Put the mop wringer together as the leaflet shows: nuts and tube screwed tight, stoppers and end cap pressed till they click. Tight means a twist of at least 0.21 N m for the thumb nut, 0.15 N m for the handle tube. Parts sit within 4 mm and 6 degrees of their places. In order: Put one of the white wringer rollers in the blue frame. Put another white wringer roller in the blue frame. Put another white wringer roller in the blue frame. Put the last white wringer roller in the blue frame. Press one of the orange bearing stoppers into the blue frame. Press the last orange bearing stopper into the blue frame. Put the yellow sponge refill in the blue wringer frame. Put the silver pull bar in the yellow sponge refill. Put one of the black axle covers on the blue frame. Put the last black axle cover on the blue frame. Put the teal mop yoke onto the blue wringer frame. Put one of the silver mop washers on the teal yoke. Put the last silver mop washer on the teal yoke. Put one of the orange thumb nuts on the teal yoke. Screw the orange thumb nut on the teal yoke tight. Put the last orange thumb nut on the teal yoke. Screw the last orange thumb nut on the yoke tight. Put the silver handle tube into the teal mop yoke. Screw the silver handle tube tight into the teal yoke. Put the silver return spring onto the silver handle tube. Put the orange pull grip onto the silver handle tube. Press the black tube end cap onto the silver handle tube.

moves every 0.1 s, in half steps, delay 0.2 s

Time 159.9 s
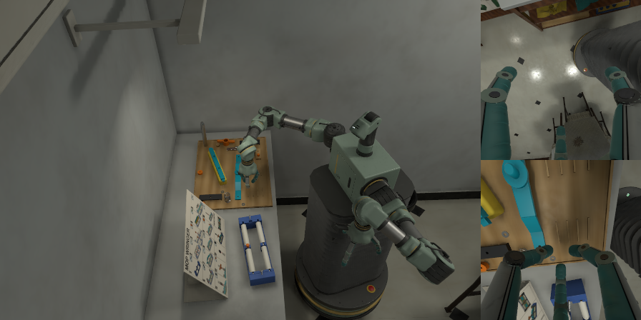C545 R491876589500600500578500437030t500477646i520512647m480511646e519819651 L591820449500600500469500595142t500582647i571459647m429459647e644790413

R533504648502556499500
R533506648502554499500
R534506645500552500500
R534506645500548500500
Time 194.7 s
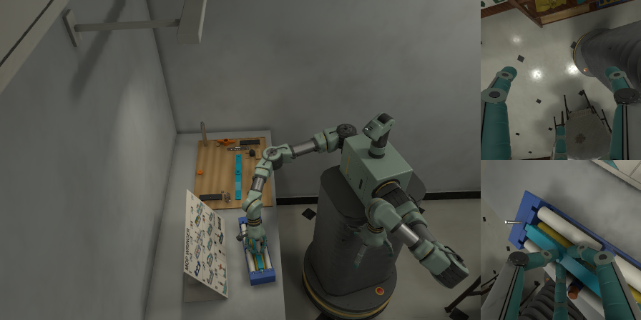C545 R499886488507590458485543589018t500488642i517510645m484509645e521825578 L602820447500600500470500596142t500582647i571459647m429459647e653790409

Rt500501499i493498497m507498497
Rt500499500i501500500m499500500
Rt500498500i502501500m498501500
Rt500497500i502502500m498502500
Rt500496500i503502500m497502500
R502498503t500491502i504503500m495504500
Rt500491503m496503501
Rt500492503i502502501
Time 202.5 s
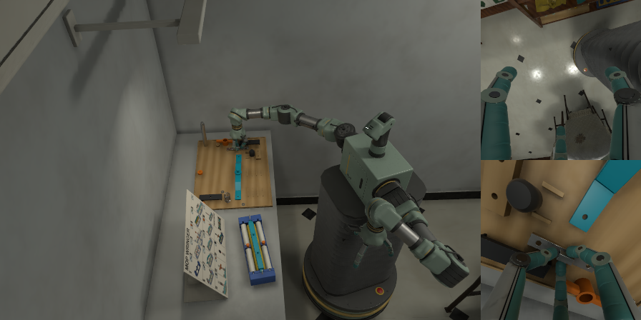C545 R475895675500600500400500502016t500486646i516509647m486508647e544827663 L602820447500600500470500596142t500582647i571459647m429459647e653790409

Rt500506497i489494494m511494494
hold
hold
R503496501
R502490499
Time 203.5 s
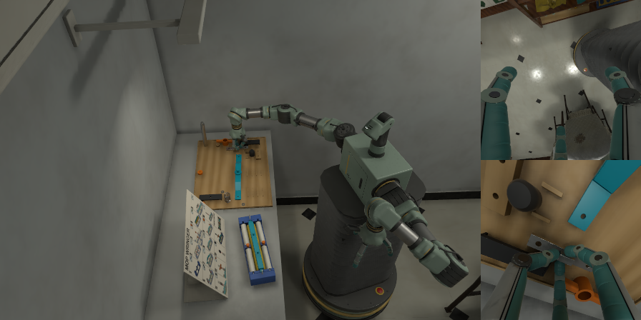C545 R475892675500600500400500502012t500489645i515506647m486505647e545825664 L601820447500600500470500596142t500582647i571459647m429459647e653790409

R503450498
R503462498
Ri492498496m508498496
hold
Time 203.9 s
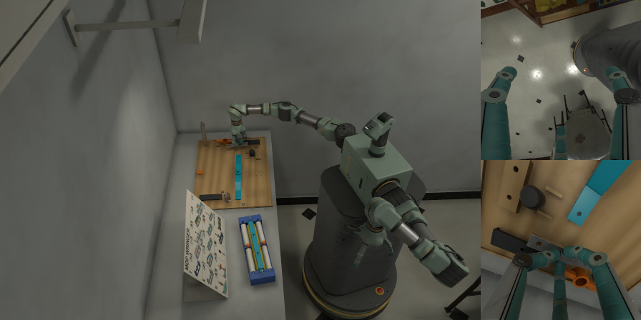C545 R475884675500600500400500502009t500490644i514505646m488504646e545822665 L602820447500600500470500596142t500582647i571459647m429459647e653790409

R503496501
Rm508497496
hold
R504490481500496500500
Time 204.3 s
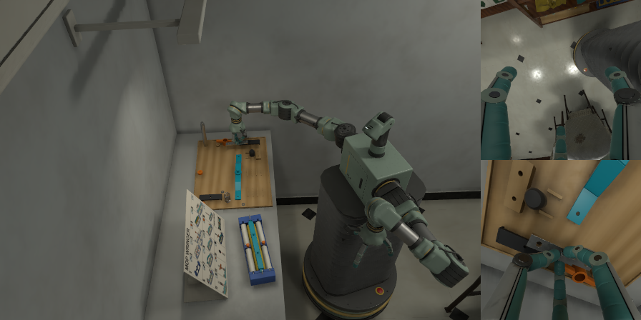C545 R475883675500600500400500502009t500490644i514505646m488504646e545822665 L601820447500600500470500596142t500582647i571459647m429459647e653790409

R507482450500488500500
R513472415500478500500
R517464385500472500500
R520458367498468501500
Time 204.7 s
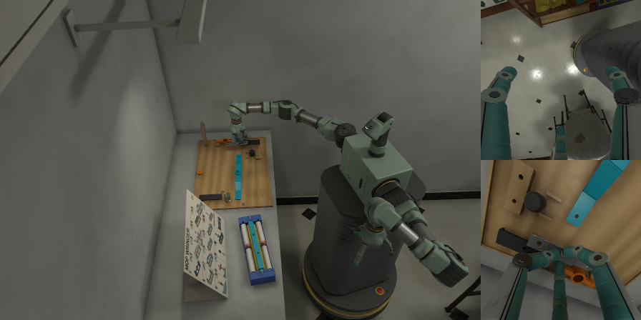C545 R475882672500600500400500500009t500490644i513505646m488504646e546821665 L601820447500600500470500596142t500582647i571459647m429459647e653790409

R520454357498464501500
R521454354498462501500i493497497
R523456353500458500500
R523460353500456500500e465482466
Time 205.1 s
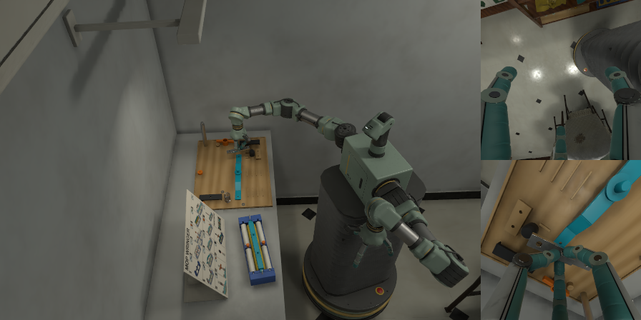C545 R478875648500600500402499479009t500490644i513505646m488504646e546819666 L602820447500600500470500596142t500582647i571459647m429459647e653790409

R521462354498454501500
R520466352498452501500
R521470351497450499500t500503499
R521474351499450498500
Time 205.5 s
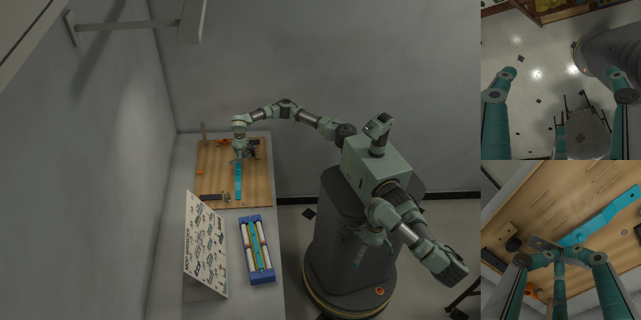C545 R481870626499600500409499458009t500490644i514505646m488504646e542817662 L602820447500600500470500596142t500582647i571459647m429459647e653790409

R521478351499448498500
R520480350498448501500
R522484349498448501500
R522488349498448501500
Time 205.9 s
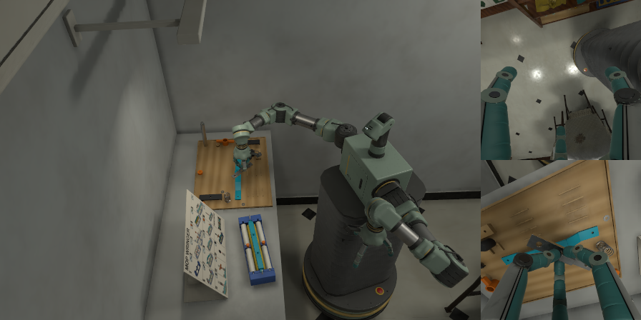C545 R484865598500600499428499430009t500490644i514505646m488504646e531815647 L601820447500600500470500596142t500582647i571459647m429459647e653790409

R521490351498450501500
R521494351498450501500
R521498351497452499500
R520504350497452499500
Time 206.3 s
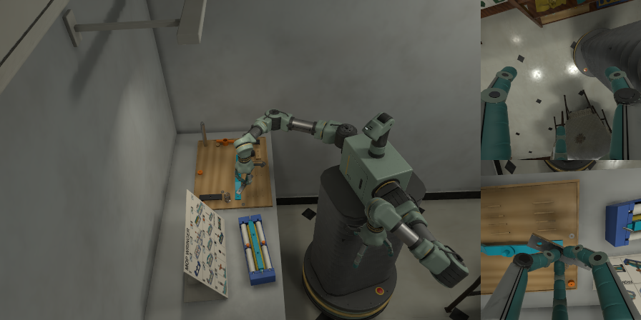C545 R487863572499600499453498412009t500490644i514505646m488504646e523814630 L602820447500600500470500596142t500582647i571459647m429459647e653790409

R520506350498454501500
R521510351498456501500
R523514353498458501500
R521518354498462501500
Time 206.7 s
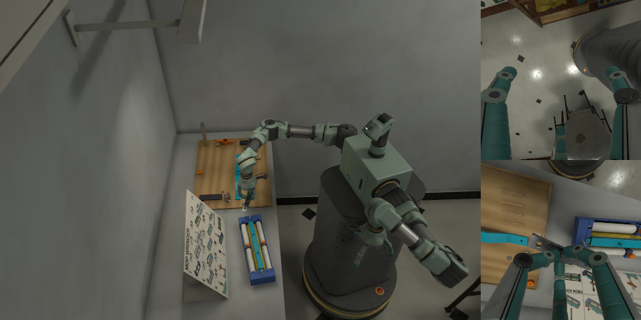C545 R490864546500600498479498402009t500490644i514505646m488504646e518813609 L602820447500600500470500596142t500582647i571459647m429459647e653790409

R522520356498466501500
R520520364498470501500
R519522377498474501500t500503498
R515524399498482501500
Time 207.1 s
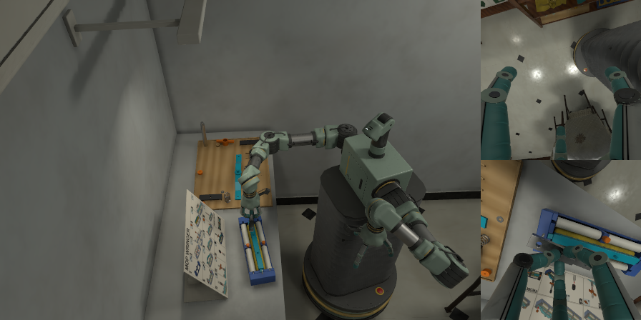C545 R493867524501600498499498400009t500490644i514505646m488504646e519814591 L602820447500600500470500596142t500582647i571459647m429459647e653790409

R511528423498490501500
R508526451
R505516475t500502499
hold
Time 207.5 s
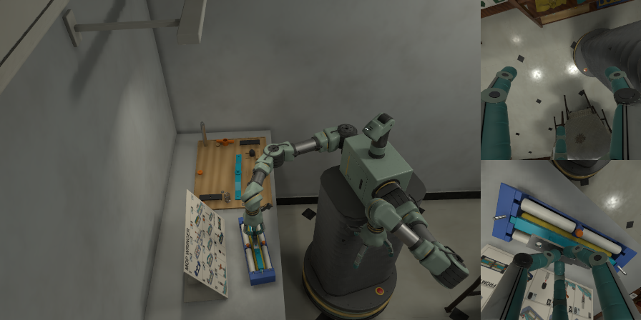C545 R496872505501600498511498401009t500491644i514505646m488504646e523815571 L602820447500600500470500595142t500582647i571459647m429459647e653790409

hold
hold
hold
hold
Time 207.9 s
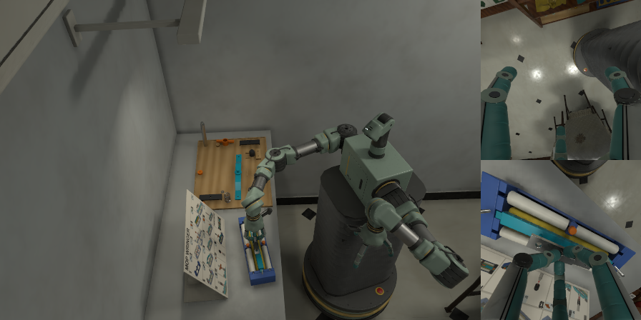C545 R496874501501600497511497401009t500491644i514505646m488504646e524817568 L602820447500600500470500596142t500582647i571459647m429459647e653790409

hold
R502496506
R500496507
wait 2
R502498503m508497496
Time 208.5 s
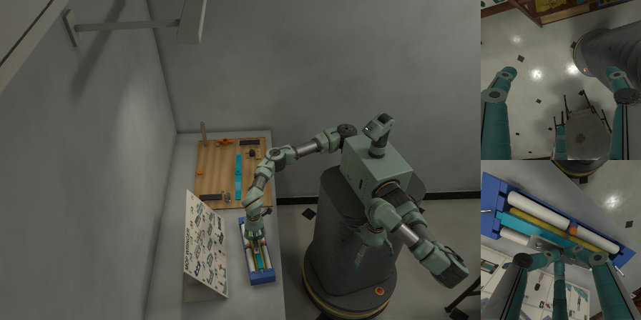C545 R496874502501600497511497401009t500491644i514505646m488504646e524817568 L602820447500600500470500596142t500582647i571459647m429459647e653790409

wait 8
R502506506489494498500
R501516509481490496500
R501520512481490496500
R501518509
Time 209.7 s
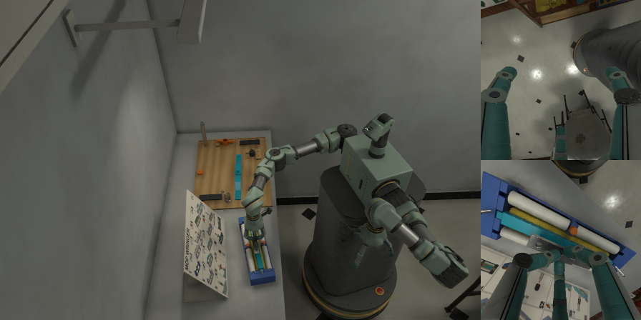C545 R496875502501600495513494401009t500491644i514505646m488504646e523819571 L602820447500600500470500596142t500582647i571459647m429459647e653790409

R501516504
R504516502
R503518501t500503498i493498497
R502516503m507497496
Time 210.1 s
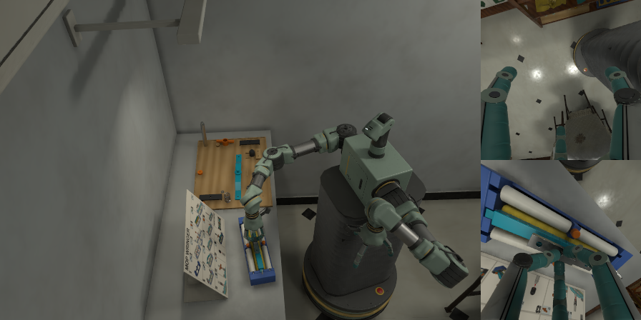C545 R496878503503599488516488402009t500490644i514505646m488504646e522822575 L602820447500600500470500596142t500582647i571459647m429459647e653790409

R501514502
hold
R502502503
hold
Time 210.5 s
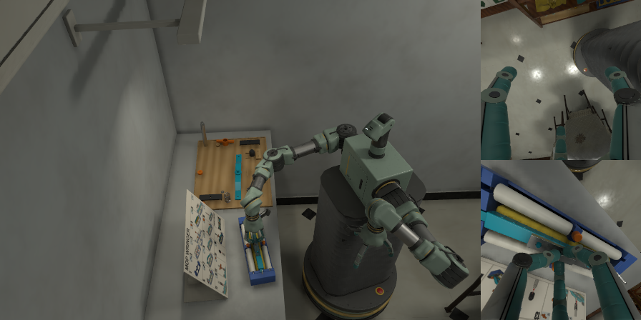C545 R496881502503599488516487402008t500491644i514504646m488504645e522824575 L602820447500600500470500595142t500582647i571459647m429459647e653790409

hold
R502500503t500501500i497499499m504499499
R502496503t500500501i500500501m500500501
R502492503t500498500i501501500m499501500
R502488503t500497500i502501500m498501500
R502478503t500496499i503502499m497502499
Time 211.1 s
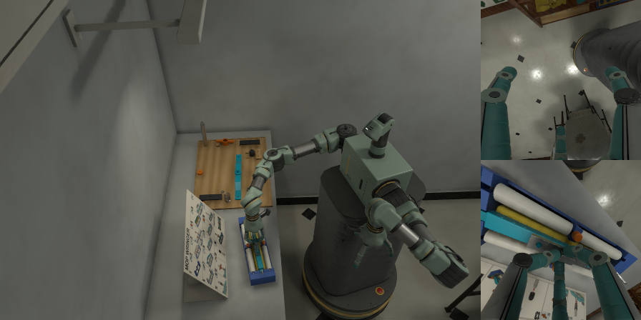C545 R496881503503599488516487402010t500490644i515505646m487504646e522824575 L602820447500600500470500596142t500582647i571459647m429459647e653790409

R502464506
R502452528t500496501i502502500m497503500
R500446555500502500500t500495502i501503501m498503501
R499450592t500495502i501503501m498503501
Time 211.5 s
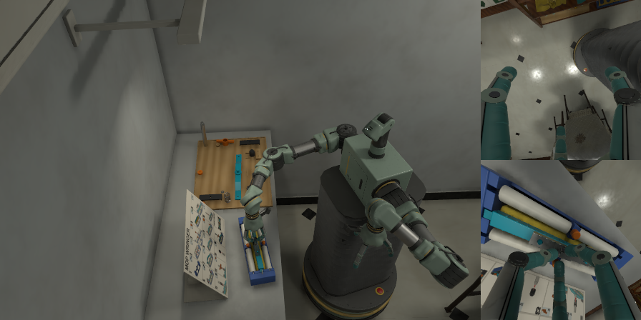C545 R496877503503599488516488402018t500486644i517507646m484506645e522821576 L602820447500600500470500596142t500582647i571459647m429459647e653790409

R497456619503502501500t500495502i501503501m498503501
R497466641503502501500t500496501
R499472647503504501500t500495501i503503500m496503500
R499476650
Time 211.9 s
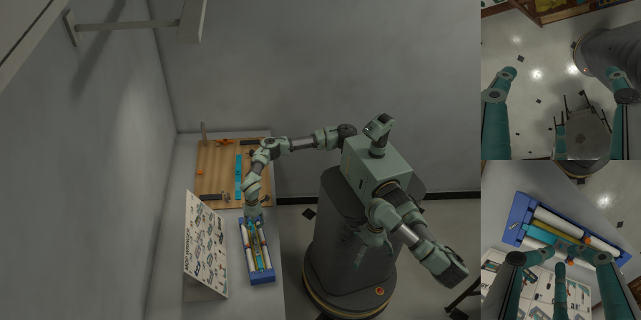C545 R495870518502599489515488402025t500480646i518510647m482509646e519818588 L602820447500600500470500596142t500582647i571459647m429459647e653790409

R499476650504504499500t500496500i504502500m496503500
R499480650t500496500i504502500m496503500
R499482650504504499500t500496500i504502500
R498486653504504499500t500495500i505503500m496503500
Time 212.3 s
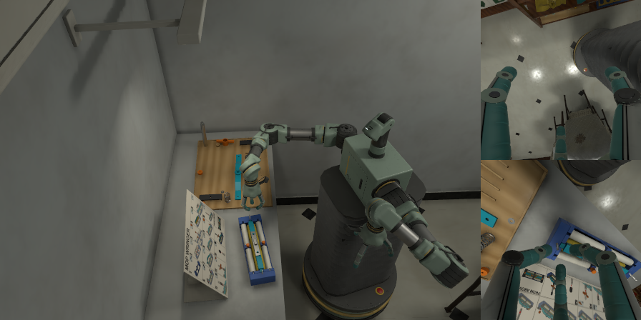C545 R495866543502599490513490401034t500475646i522512647m478512646e519815612 L602820447500600500470500596142t500582647i571459647m429459647e653790409

R498490653504504499500t500496500
R498496653504504499500t500494500i505503500m495503500
R499500650504504499500t500496500
R499502650504504499500t500494500i505503500m494503500
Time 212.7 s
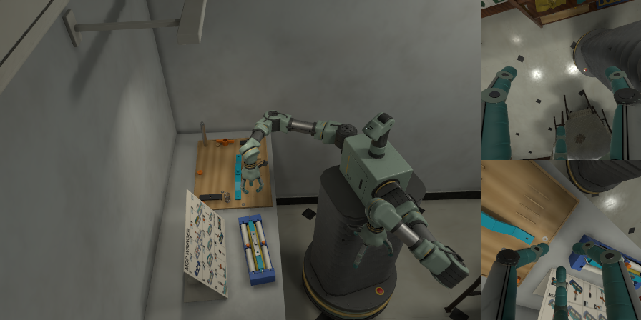C545 R494864572501600492510492401046t500469647i527515647m473516646e526813638 L602820447500600500470500596142t500582647i571459647m429459647e653790409

R499504650504504499500t500496500m496502500
R499506650504504502500t500495500i505503500m495503500
R499508650504504502500
R499512650504504502500t500497500i503502500m497502500
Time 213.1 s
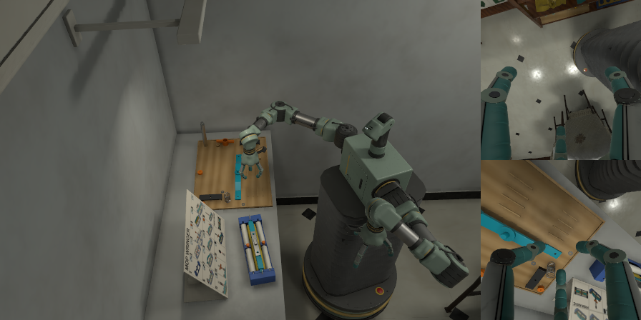C545 R494865594501600494508494401057t500463647i532518647m468518646e534813652 L602820447500600500470500596142t500582647i571459647m429459647e653790409

R499514650504504499500t500498500m498501500
R499520650504504499500
R497522648504504499500
R499526647504504499500
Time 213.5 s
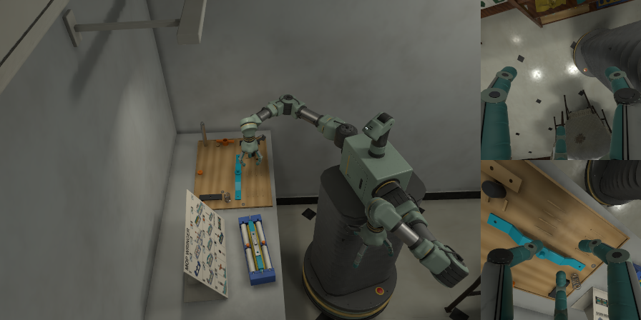C545 R493868623501600496506496400065t500460647i535520647m465520646e548813668 L602820447500600500470500596142t500582647i571459647m429459647e653790409

R498530645
R498532645504504502500
R500534644504504502500
R500536644
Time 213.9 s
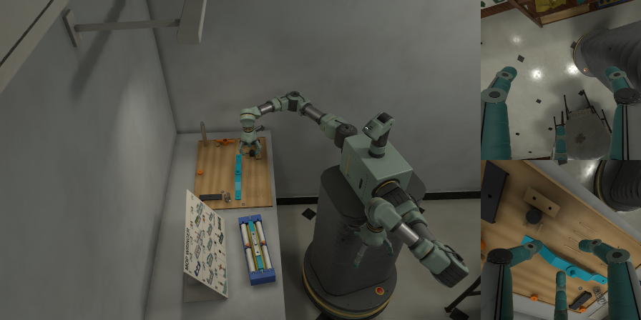C545 R492872644501600497504497400065t500459647i535520647m465520646e555814674 L602820447500600500470500596142t500582647i571459647m429459647e653790409

R501536639503502501500
R500536627503502501500
R499536611
R500536587503502501500
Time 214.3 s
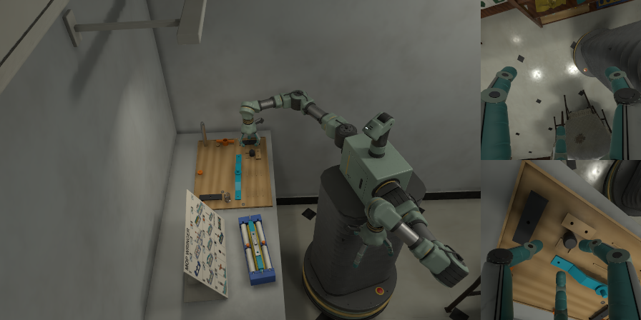C545 R492880671500600499502499400065t500459647i535520647m465520646e562816678 L602820447500600500470500596142t500582647i571459647m429459647e653790409

R500534562
R502524535
hold
hold
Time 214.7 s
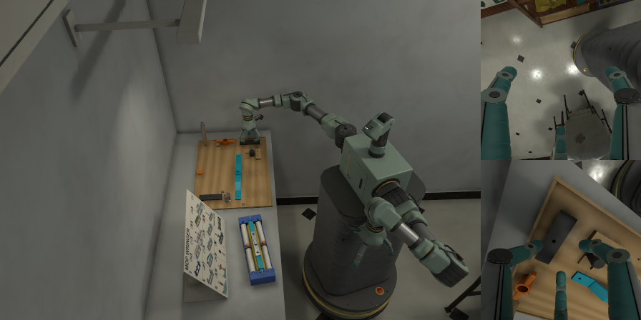C545 R492885683501600499502499400065t500459647i535520647m465520646e561818678 L601820447500600500470500596142t500582647i571459647m429459647e653790409

hold
R503496501
hold
hold
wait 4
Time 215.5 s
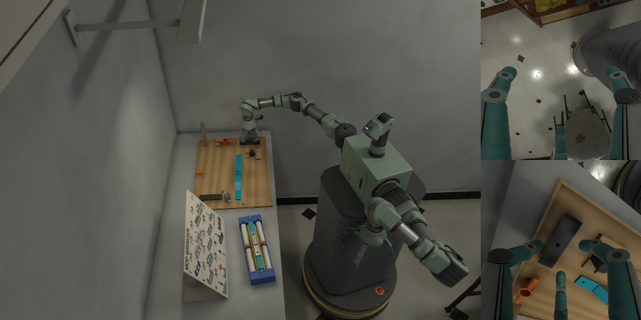C545 R492887684500600500501500400065t500459647i535520647m465520646e561818678 L601820447500600500470500596142t500582647i571459647m429459647e653790409

hold
R502496496
R501496494
hold
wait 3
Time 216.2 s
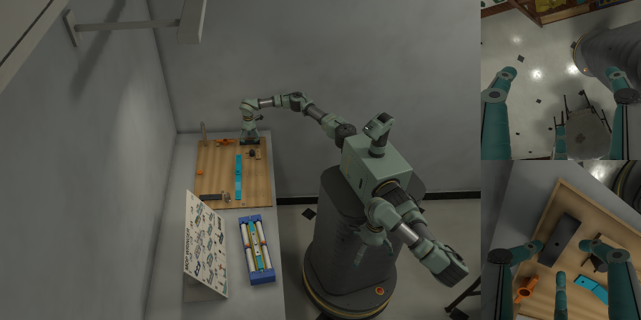C545 R492886684500600500501500400065t500459647i535520647m465520646e561818678 L601820447500600500470500596142t500582647i571459647m429459647e653790409

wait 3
R504520499
R504544499501500502500
R506556501
R504550499
R503530501
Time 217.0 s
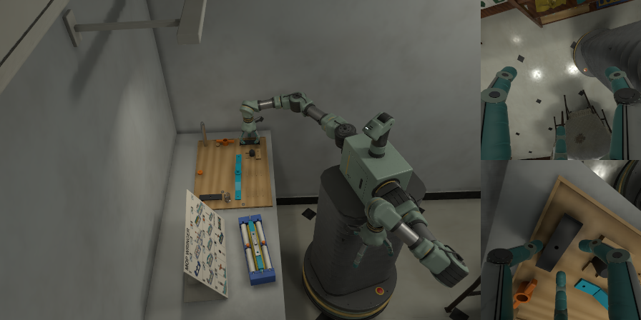C545 R492891684500600500501500400065t500459647i535520647m465520646e561819678 L602820447500600500470500596142t500582647i571459647m429459647e653790409

R502514499
hold
Rt500504500i496498500m503498500
Rt500505500m504498500
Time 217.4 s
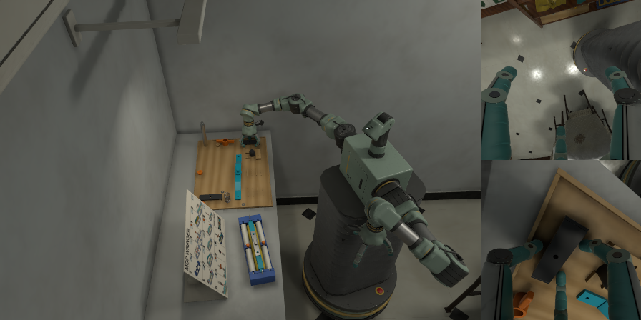C545 R492896684500600500501500400065t500459647i535520647m465520646e560821677 L602820447500600500470500596142t500582647i571459647m429459647e653790409

Rt500505500i496498500m504498500
Rt500505500i496498500m504498500
Rt500505500i496498500m504498500
Ri496498500m504498500
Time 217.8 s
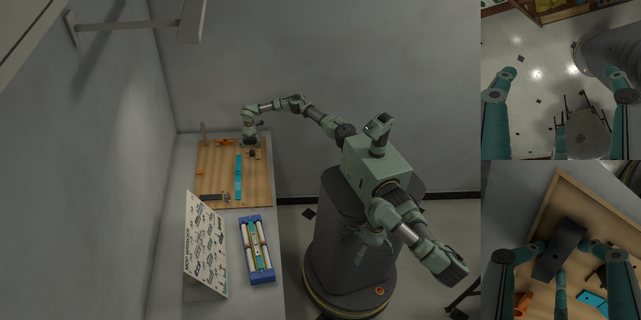C545 R492897684500600500501500400056t500465647i533518646m469518646e560821677 L602820447500600500470500596142t500582647i571459647m429459647e653790409

Rt500501500i496498500m503498500
Ri496498500m499500500
Rt500505499i495498499m504497499
Rt500509497i491495497m509494497
Rt500512496i486492495m514491495
Ri489492496
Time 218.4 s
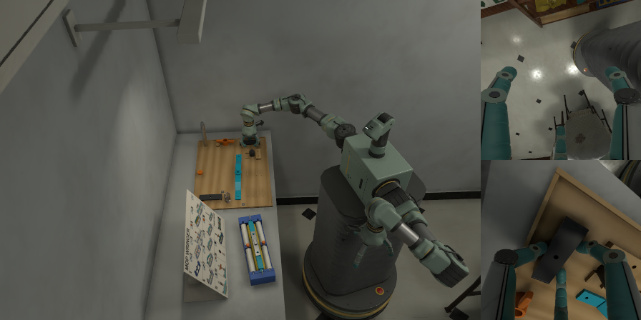C545 R492897684500600500501500400051t500467647i530517647m471517646e560821677 L602820447500600500470500596142t500582647i571459647m429459647e653790409

R502496499t500512496i493492497m508492497
R502492499t500511497i500493499m502493499
R502486499t500508498i504495501m496496501
R502476499t500505499i507498502m494497501
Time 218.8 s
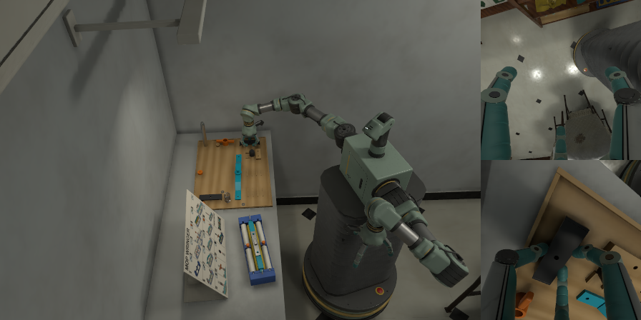C545 R492897684500600500501500400037t500470646i520515644m481514644e560821677 L601820447500600500470500596142t500582647i571459647m429459647e653790409

R503468498t500504499i507499502m493498501
R504460499t500503499i505500501
R503454501m496499501
R503448501
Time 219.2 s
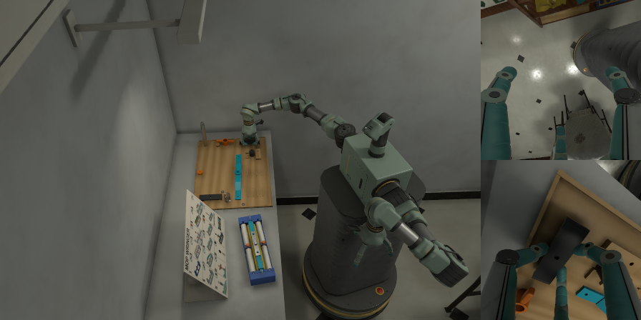C545 R492893684500600500502500400044t500470646i526515646m476515645e561820678 L601820447500600500470500596142t500582647i571459647m429459647e653790409

R502450499t500505499i498497499m502498500
R502464499t500506499i497496499m504496499
R502480499i497496499
Rm502497499
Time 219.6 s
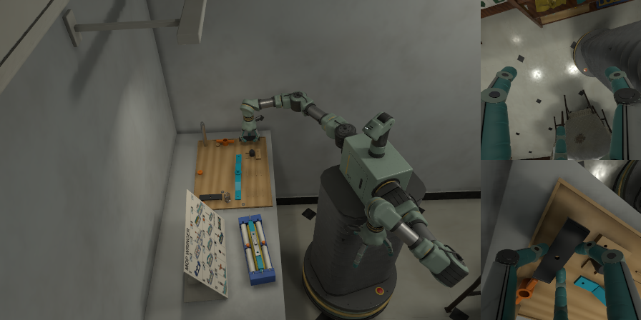C545 R492886684500600500502500400045t500470646i527516646m474515646e562818678 L602820447500600500470500596142t500582647i571459647m429459647e653790409

Rt500504499i500498500m500498500
Rt500503499i501499500m499499500
Ri502500500
R504490481t500502499m499499500
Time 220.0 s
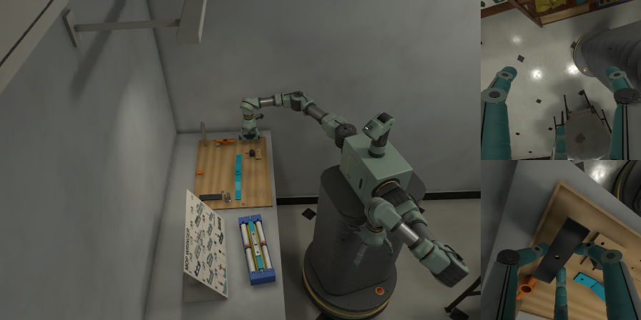C545 R492884684500600500501500400044t500470647i526515646m475515646e562818678 L601820447500600500470500596142t500582647i571459647m429459647e653790409

R503480447500498500500i501500500m499499500
R502466410
R501456379500496500500i500499500
R502452362500496500500t500505499i499497500m502497499e481486489
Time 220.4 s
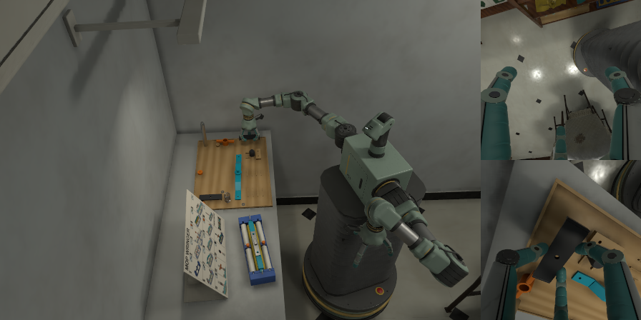C545 R492883681500600500502500400046t500469647i527516646m474516647e562817679 L601820447500600500470500596142t500582647i571459647m429459647e653790409

R504450354500496500500t500506498i498496499m503496498e472486483
R504450351498496501500t500507498i497495499e460486476
R504454351498496501500t500506498i498496499m502496499e452490467
R505458348497494499500t500507498e445492457
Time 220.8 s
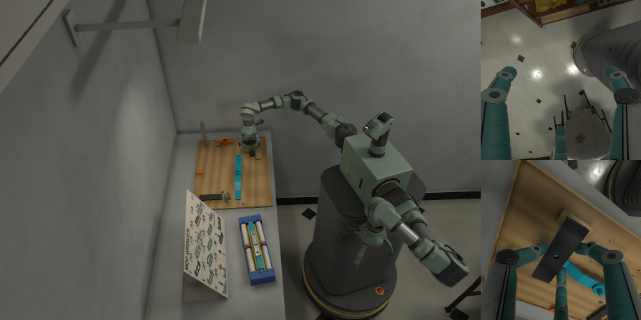C545 R492875656499600501504501400046t500469647i527516646m475516646e559815676 L601820447500600500470500596142t500582647i571459647m429459647e653790409

R504462346499494498500i498495499m502495499e437490448
R503468345500494500500t500508498i497494499m503494499e427490438
R503472345500494500500e429488432
R503476345498494501500i498495499m502495499e425494423
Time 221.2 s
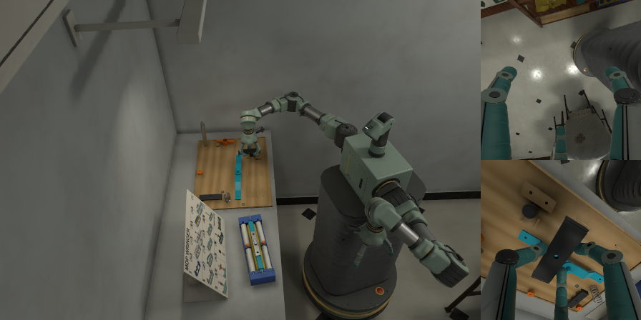C545 R492869630499600500507500400046t500468647i527516646m475516646e549813669 L602820447500600500470500596142t500582647i571459647m429459647e653790409

R504482344t500507498i499496499m501495499e423498412
R504486344498494501500i500497499m500496499e424500404
R504492344t500506499i501497500m499497500e426502396
R504498344499494498500e432502387
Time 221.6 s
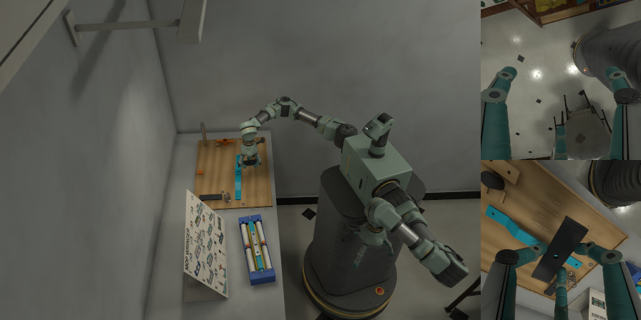C545 R492865607499600500510500400046t500468647i526516646m475516646e540812659 L601820447500600500470500596142t500582647i571459647m429459647e653790409

R504500344499494498500t500507498i499496499m501496499
R503506345500494500500i499496499m501496499
R503508345498496501500t500506499i500497500m500497500
R504516346498496501500t500505499i501498500m499497500
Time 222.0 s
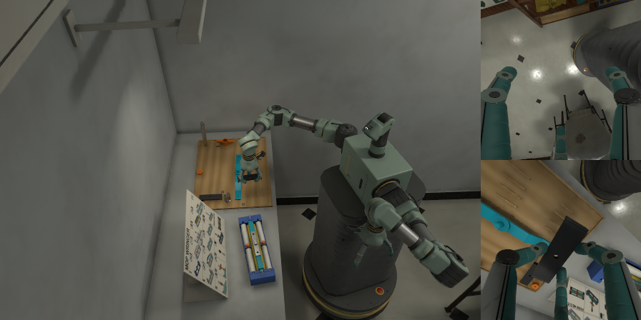C545 R492865581500600500513500401047t500468647i527516646m474516646e528813641 L602820447500600500470500596142t500582647i571459647m429459647e653791409

R505522348498496501500
R505524355498496501500m499498500
R504524368498496501500t500504499i501498500
R503528392i501499500
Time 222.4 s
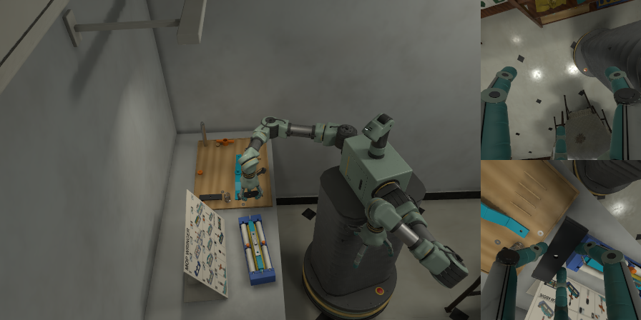C545 R492868551500600500516500401047t500468647i527516646m474516646e519815613 L602820447500600500470500596142t500582647i571459647m429459647e653791409

R504532418
R502528448m499499500
R501518473t500503499
R502506492
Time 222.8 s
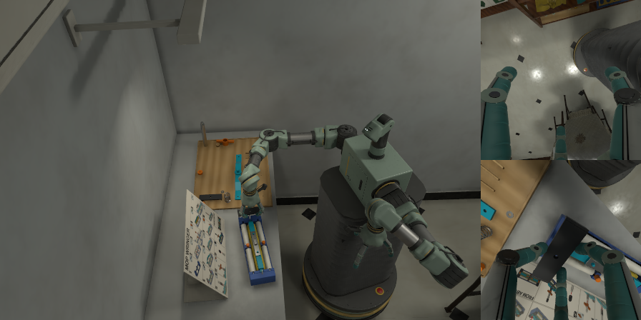C545 R492874532500600500517500402048t500468647i527517646m474516646e518818598 L602820447500600500470500596142t500582647i571459647m429459647e653790409

hold
Rt500504499m499498500
Rt500505499i500497500m500497500
hold
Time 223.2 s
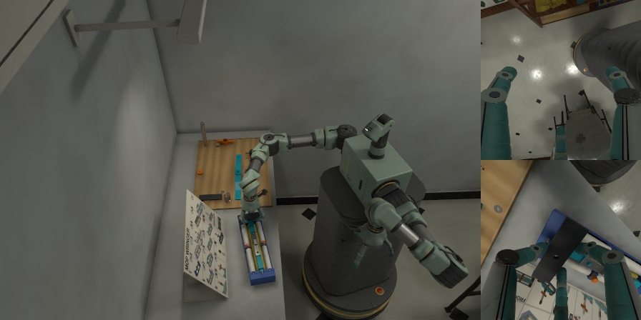C545 R492875530499600500517500402048t500468647i527517646m474517646e518819596 L602820447500600500470500596142t500582647i571459647m429459647e653790410

hold
R501498504i501498500
R500498507t500504499m499498500
hold
Rt500503499i501499500
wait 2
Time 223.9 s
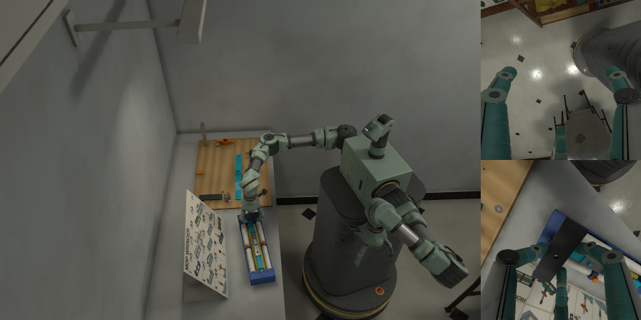C545 R492876531499600499517500402047t500468647i527517647m474517647e518819597 L602820447500600500470500596142t500582647i571459647m429459647e653790409

hold
Rm499499500
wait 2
R498498516m499498500
R496500527498500501500
R495504532i501498500
R496508527496498501500
